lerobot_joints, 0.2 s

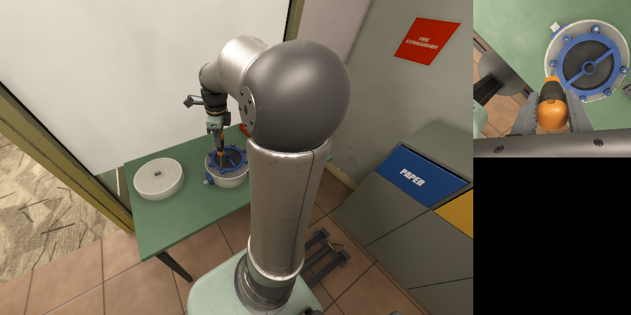R joints 12 5 1 109 0 66 -65, 449 -76 303, 0 0 -100, 82 -58 0, 31. Torso joints 512. Base. Camera 1 110 723, 59 -34 -73, -50 -86 0
{"j1.pos": 11.8, "j2.pos": 5.1, "j3.pos": 1.2, "j4.pos": 108.7, "j5.pos": 0.1, "j6.pos": 66.2, "j7.pos": -65.4, "grip.pos": 28, "t1.pos": 511.8, "forward.pos": 0.0, "left.pos": 0.0, "turn_left.pos": 0.0}

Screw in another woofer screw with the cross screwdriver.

{"j1.pos": 13.0, "j2.pos": 5.0, "j3.pos": 2.8, "j4.pos": 108.8, "j5.pos": -0.6, "j6.pos": 65.8, "j7.pos": -94.2, "grip.pos": 20, "t1.pos": 511.8, "forward.pos": 0.0, "left.pos": -0.1, "turn_left.pos": 0.0}
